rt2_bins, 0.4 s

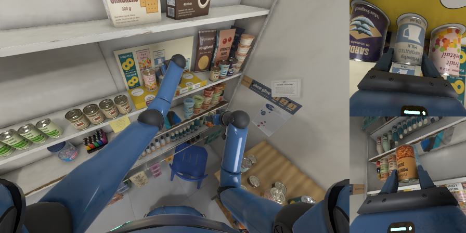R 572 -218 366, 67 17 -72, -25 97 0, 52. L 844 70 494, 69 39 -61, -49 87 0, 72. Base. Head 0 49. Camera 109 0 903, 66 0 -75, 0 -100 0

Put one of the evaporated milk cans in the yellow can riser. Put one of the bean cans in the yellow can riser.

0 128 128 128 128 128 128 141 128 128 127 128 129 128 30 128 128 128 128 128
